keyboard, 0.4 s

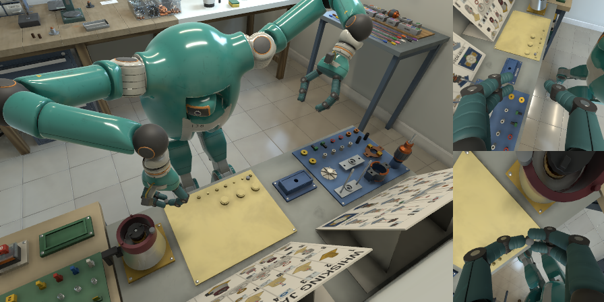R -152 613 388, -1 100 0, -98 -1 19, 4, tips 0 -13 129, 12 7 130, -12 11 131. L 264 472 664, -48 76 -43, -67 -1 74, 50, tips 0 34 146, 12 -33 147, -12 -33 147. Base. Camera 709, 1 72 69, 100 -1 0

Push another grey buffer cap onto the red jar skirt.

R> a58 r45 s40 i1 q27 x1 L> x1
